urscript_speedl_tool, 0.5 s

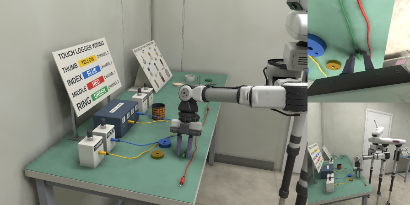R 107 549 918, -11 94 -33, 95 0 -32, 25. Base. Camera 563, 0 35 94, 100 1 0

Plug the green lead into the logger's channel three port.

speedl(in_tool([0.000, -0.001, 0.002, 0.00, 0.00, 0.00]), a=5)
rq_move(254)
set_base([0.000, 0.000, 0.000])
